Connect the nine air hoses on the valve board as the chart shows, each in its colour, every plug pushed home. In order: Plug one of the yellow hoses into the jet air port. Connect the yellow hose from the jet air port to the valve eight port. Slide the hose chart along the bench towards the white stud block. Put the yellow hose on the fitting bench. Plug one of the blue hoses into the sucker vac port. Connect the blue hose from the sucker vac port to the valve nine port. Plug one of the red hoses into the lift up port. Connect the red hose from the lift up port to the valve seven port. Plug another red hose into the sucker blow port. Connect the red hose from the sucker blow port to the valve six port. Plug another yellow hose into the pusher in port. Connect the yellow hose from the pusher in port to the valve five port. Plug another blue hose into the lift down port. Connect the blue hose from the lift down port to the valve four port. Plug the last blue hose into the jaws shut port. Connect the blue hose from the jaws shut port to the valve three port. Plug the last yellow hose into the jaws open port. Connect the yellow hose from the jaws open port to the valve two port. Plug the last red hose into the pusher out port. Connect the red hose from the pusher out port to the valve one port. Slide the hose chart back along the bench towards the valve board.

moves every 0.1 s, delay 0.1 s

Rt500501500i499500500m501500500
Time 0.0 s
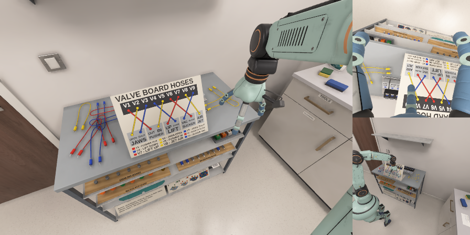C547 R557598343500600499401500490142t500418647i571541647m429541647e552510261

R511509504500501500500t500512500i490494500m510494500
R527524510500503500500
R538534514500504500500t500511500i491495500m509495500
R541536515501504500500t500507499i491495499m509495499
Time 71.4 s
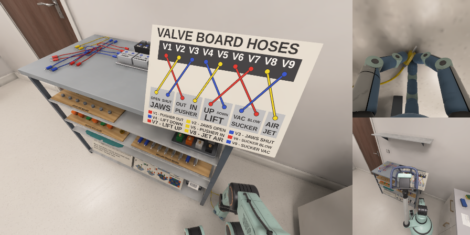C547 R577811304504600491429497430007t500484646i507507645m494507645e567664293

Rt500516492i485489489m514488489
Ri486489489
hold
hold
R500501499
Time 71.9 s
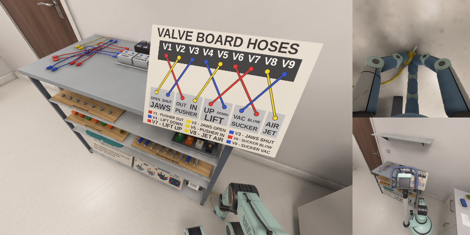C547 R577812304504600491429497430006t500485646i506506644m495507644e567664293

R500499499
R500493499498500500500
R503485500496501501500
R514474503496503500500
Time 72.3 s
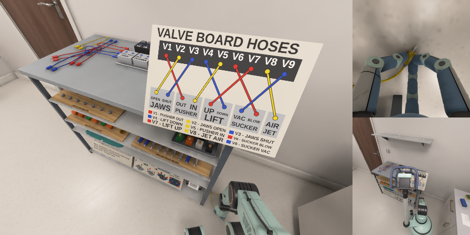C547 R577809304504599490429496430006t500485646i506506644m495507644e567663294

R525465505496504500500
R530460505495505500500
R532459505495505500500
R532459506495505499500
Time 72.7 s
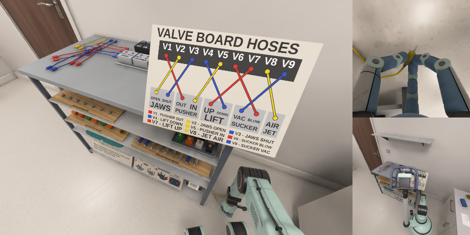C547 R587794306503599483425491435006t500485646i506506644m495507644e574649303

R531460506495506499500
R532460506495506500500
R532460505496505500500
R532459505496505500500
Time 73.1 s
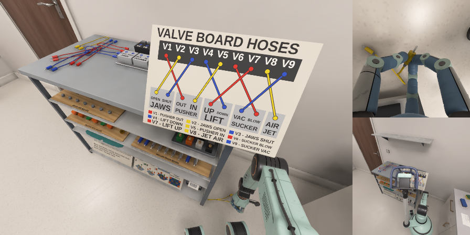C547 R601777308502597477419488442006t500485646i506506644m495506644e584633308

R531459505495505500500
R531460506495506500500
R529463506496505501500
R519477503497503501500
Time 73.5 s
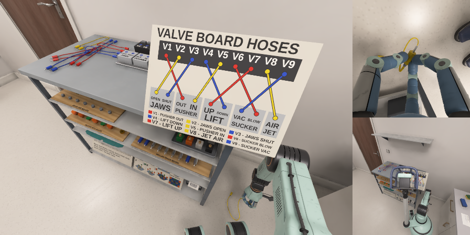C547 R614759310500596472415485450006t500485646i506506644m495506644e593618309

hold
hold
hold
hold
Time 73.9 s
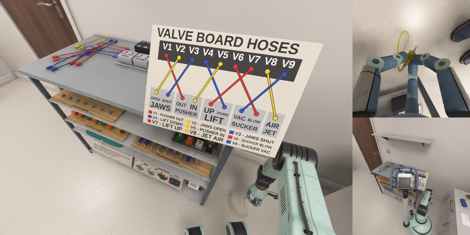C547 R617756310498595470414483451006t500485646i506506644m495506644e596614308

hold
hold
hold
R500499500
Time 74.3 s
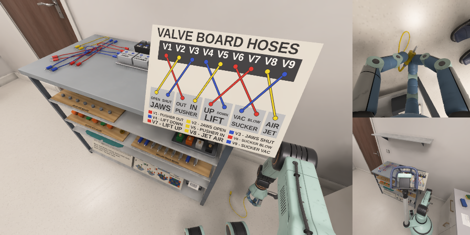C547 R617756310498595470414483451006t500485646i506506644m495506644e596614308

R500498500
R500495500e500494500
R500490500e500490499
R500484500e500485497
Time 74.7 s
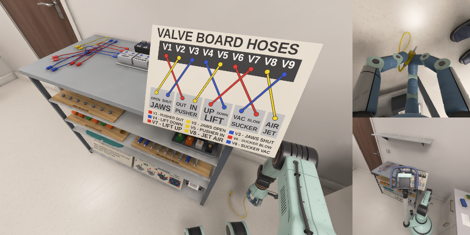C547 R617755311498595470414483451006t500485646i506506644m495506644e596613309

R500480500e499481496
R500477500e500477496
R500476500e500477496
R500476501e500477496
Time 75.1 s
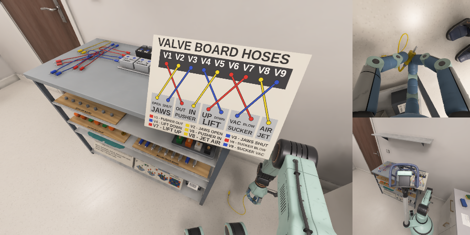C547 R617753313498595470414483451006t500485646i506506644m495506644e596613310

R500480501e500481496
R500484500e500484496
R500485500e500485496
R500484500e500484496
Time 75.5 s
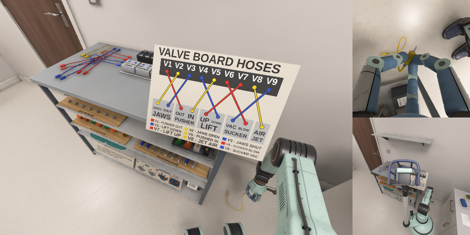C547 R617753316498595470414483451006t500485646i506506644m495506644e595613311

R500482501501500500500e500483496
R500480501e500481496
R500481500e500482496
R500480500e500481497
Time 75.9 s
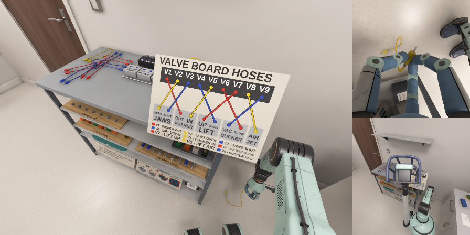C547 R616754319498596471414484451006t500485646i506506644m495506644e595615312

R500480500e500481498
R500481500e500482498
R500480500e500481498
R500479500e500480499
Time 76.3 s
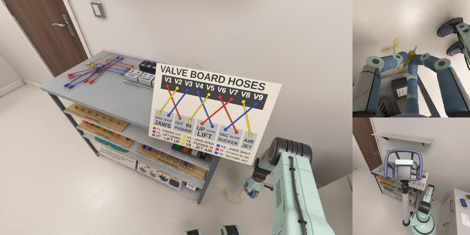C547 R616755321498596471414484451006t500485646i506506644m495506644e595616313

R500479500e500479500
R500480500e500481500
R500480501e500480500
R500478501e500478501
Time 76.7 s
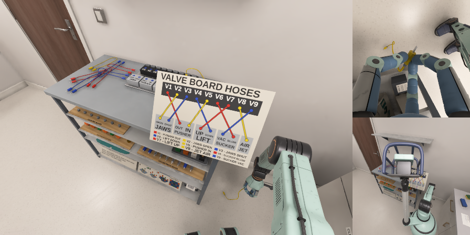C547 R616754323498596471414484451006t500485646i506506644m495506644e595616314

R500481500e500481501
R500480500e501480501
R500479500e501478501
R500478501e502477502
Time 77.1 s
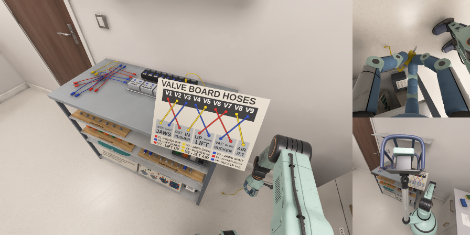C547 R616754323498596471414484451006t500485646i506506644m495506644e595615315

R500479500e502479502
R500481500e502480503
R500486499e502484503
R500491499e502490502
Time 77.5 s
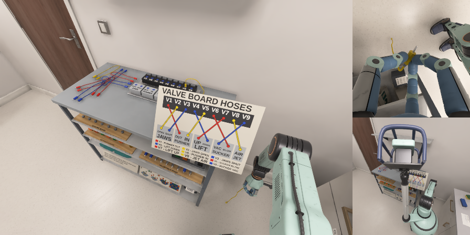C547 R616755324498596471414484451006t500485646i506506644m495506644e596615316

R500496498499500500500
hold
hold
hold
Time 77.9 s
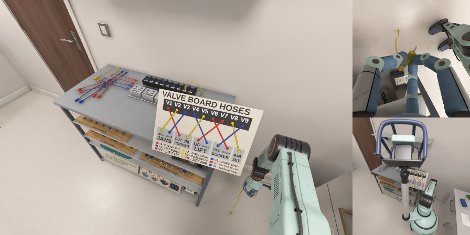C547 R616757323498595470414483451006t500485646i506506644m495506644e597616317

R500499501
hold
hold
hold
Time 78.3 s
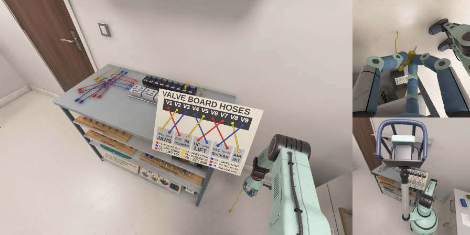C547 R616757323498595470414483451006t500485646i506506644m495506644e597616317

hold
hold
hold
hold
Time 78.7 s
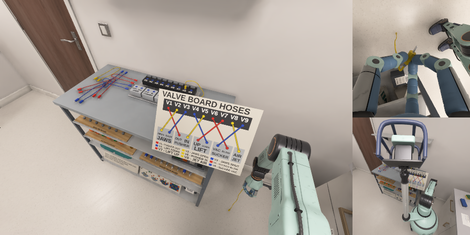C547 R616756323498595470414483451006t500485646i506506644m495506644e597616317

R509478501501507498500
R519456502502514496500
R523447503502518495500
R522447502502520494500
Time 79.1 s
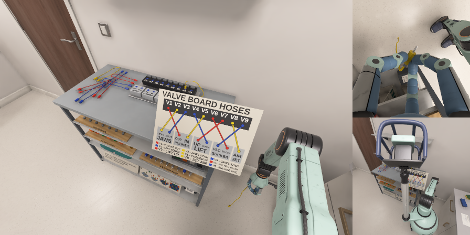C547 R621745324498596472408488463006t500485646i506506644m495506644e599606317

R521448502502521494500
R522448503502521495500
R522448502502521496500
R521448502502521496500
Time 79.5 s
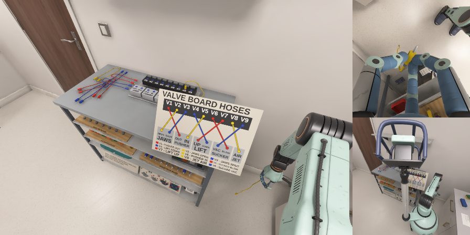C547 R631722325499597477400497493006t500485646i506506644m495506644e603585313

R520448500501521495500
R518447498501521495500
R514447495502521496500
R511446492503521496500
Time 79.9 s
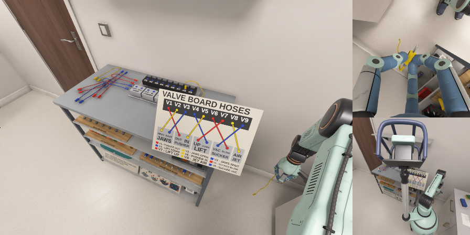C547 R639699324499598480403504525006t500485646i506506644m495506644e604567306

R508446489503520496500
R505445487502520497500
R503446486502520497500
R503446485502521497500
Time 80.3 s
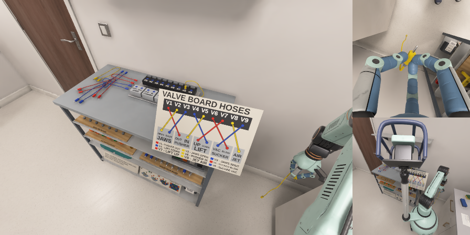C547 R642676320499599485416508553006t500485646i506506644m495506644e601548296

R503447485503520497500
R503446485503520497500
R503446485503521498500
R503446485502520498500
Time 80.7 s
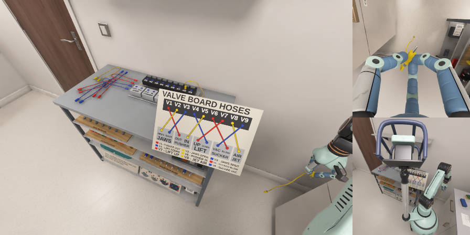C547 R643652313501599490436508577006t500485646i506506644m495506644e593531284

R504446485502519498500
R503447485503520498500
R503447485503520498500
R503446485503519498500
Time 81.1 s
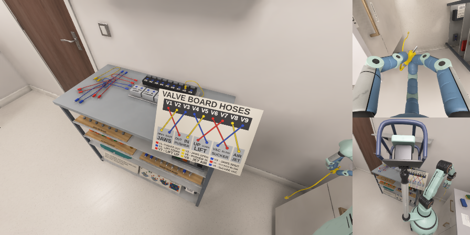C547 R644629307502600494463506593006t500485646i506506644m495506644e583519272

R503446485503519498500
R503447485503519498500
R503446485504519498500
R503447485504519498500
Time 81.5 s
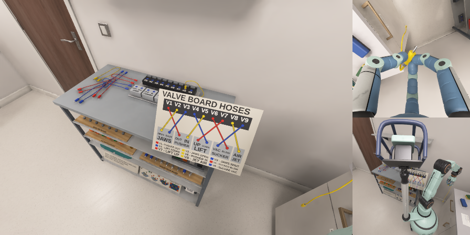C547 R646606300505600499491502600006t500485646i506506644m495506644e573512262

R503447485503519499500
R503447486503519499500
R503446486504518498500
R502446485504518499500
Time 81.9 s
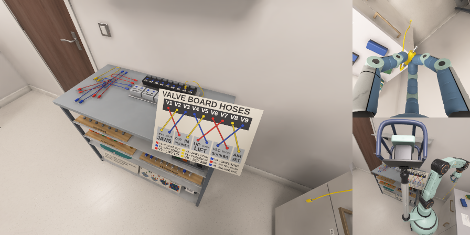C547 R647582294508600503520495598006t500485646i506506644m495506644e565509255

R502447485504518499500
R503447485504518499500
R503448485504518499500
R503451486503516499500
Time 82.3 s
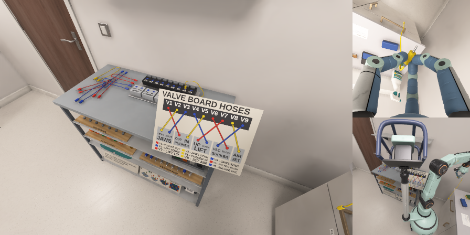C547 R648559288511599507545489589006t500485646i506506644m495506644e561508252

R502469492502510499500
hold
hold
hold
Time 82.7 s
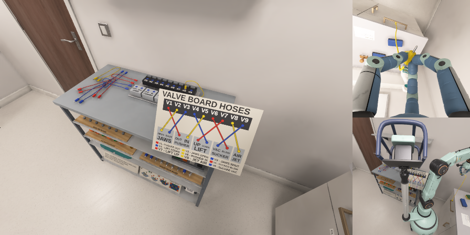C547 R649548285513599508556486582006t500485646i506506644m495506644e561508251

hold
hold
hold
hold
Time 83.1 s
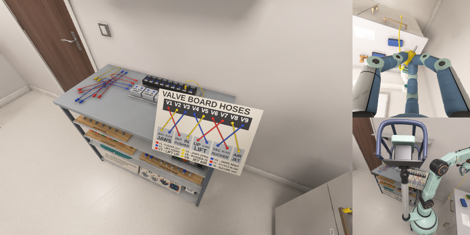C547 R649548285513599508555486582006t500485646i506506644m495506644e561508251

hold
hold
hold
hold
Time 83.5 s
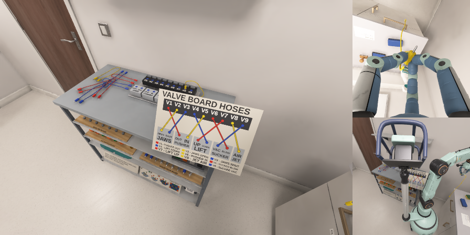C547 R649548285513599508555486582006t500485646i506506644m495506644e561508251

hold
hold
hold
hold
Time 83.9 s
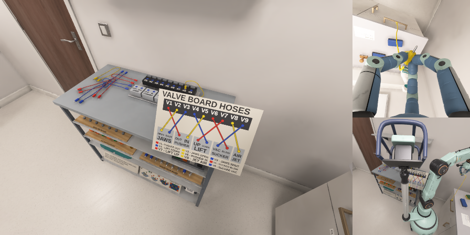C547 R649548285513599508555486582006t500485646i506506644m495506644e561508251

hold
hold
hold
hold
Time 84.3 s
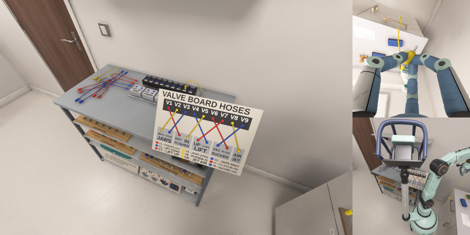C547 R649548285513599508555486582006t500485646i506506644m495506644e561508251

hold
hold
hold
hold
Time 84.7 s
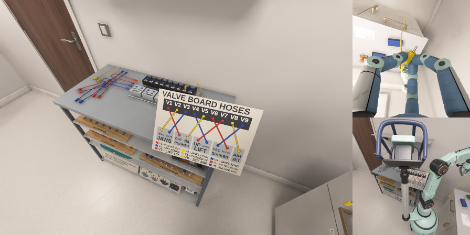C547 R649548285513599508555486582006t500485646i506506644m495506644e561508251

hold
hold
hold
hold
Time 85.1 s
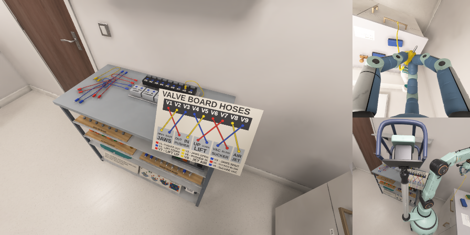C547 R649548285513599508555486582006t500485646i506506644m495506644e561508251

hold
hold
hold
hold
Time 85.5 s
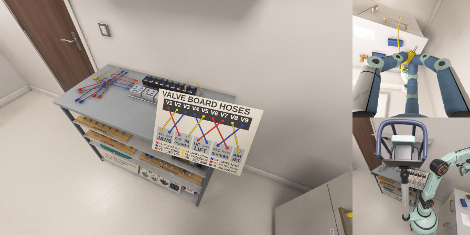C547 R649548285513599508555486582006t500485646i506506644m495506644e561508251

hold
hold
hold
hold
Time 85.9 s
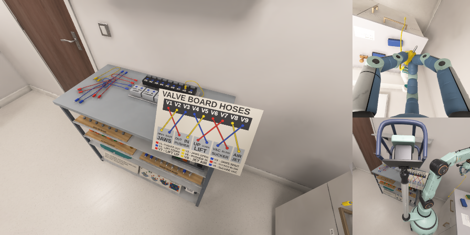C547 R649548285513599508555486582006t500485646i506506644m495506644e561508251

hold
hold
hold
hold
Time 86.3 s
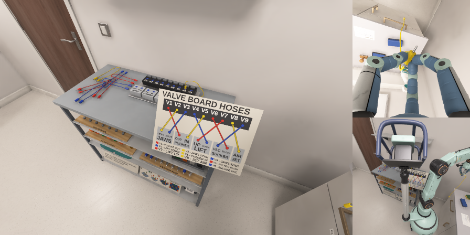C547 R649548285513599508555486582006t500485646i506506644m495506644e561508251

hold
hold
hold
hold
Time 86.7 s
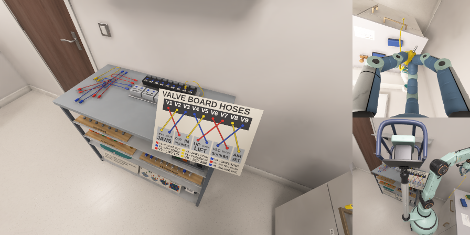C547 R649548285513599508555486582006t500485646i506506644m495506644e561508251

hold
hold
hold
hold
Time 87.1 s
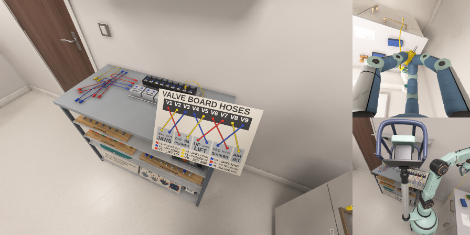C547 R649548285513599508555486582006t500485646i506506644m495506644e561508251

hold
hold
hold
hold
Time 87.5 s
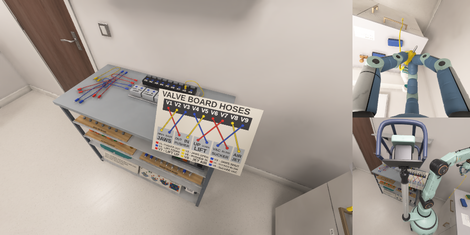C547 R649548285513599508555486582006t500485646i506506644m495506644e561508251

hold
hold
hold
hold
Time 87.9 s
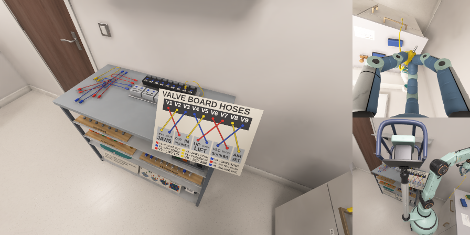C547 R649548285513599508555486582006t500485646i506506644m495506644e561508251

hold
hold
hold
hold
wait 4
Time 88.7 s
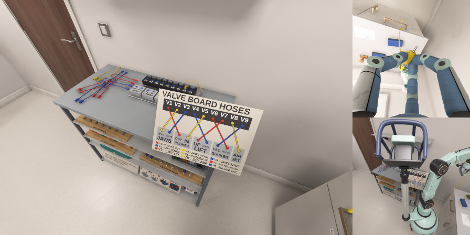C547 R649548285513599508555486582006t500485646i506506644m495506644e561508251

hold
B501501499
B501503498
B502506498
B502508497
B503510496
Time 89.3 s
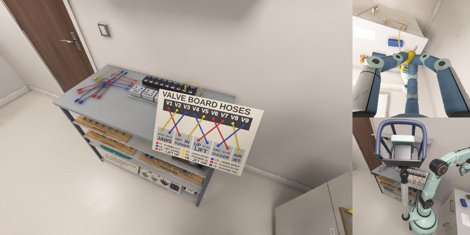C547 R649548285513599508555486582006t500485646i506506644m495506644e561508251

B504511494
B505513493
B505516493
B505518492
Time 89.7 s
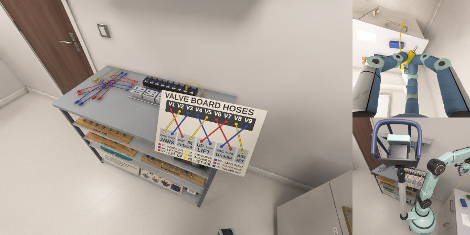C547 R649548285513599508555486582006t500485646i506506644m495506644e561508251

B506519491
B507520490
B508522490
B508525489
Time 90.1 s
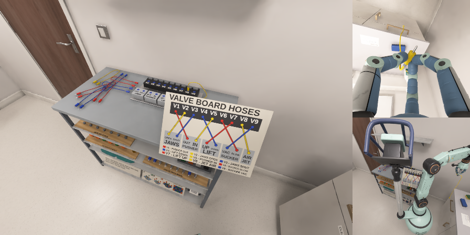C547 R649548285513599508555486582006t500485646i506506644m495506644e561508251

B509527488
B509527487
B510529486
R501500500 B510530486
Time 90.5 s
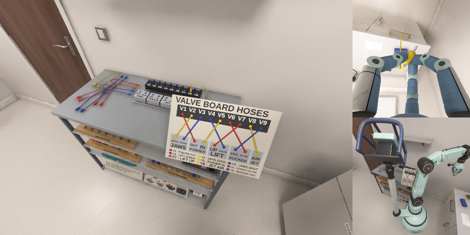C547 R649548285513599508555486582006t500485646i506506644m495506644e561508251

B511532485
B511533484
B512534484
B512535484
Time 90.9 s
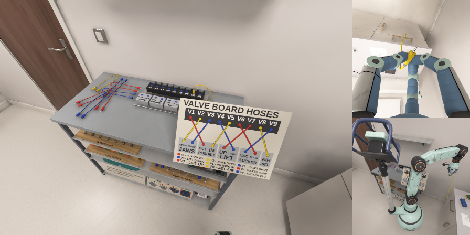C547 R649548285513599508555486582006t500485646i506506644m495506644e561508251

B512536483
B513537482
B513538482
B513539482
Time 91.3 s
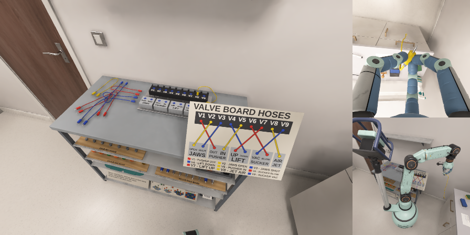C547 R649548285513599508555486582006t500485646i506506644m495506644e561508251

B513539482
B514540481
B514540481
B514541481
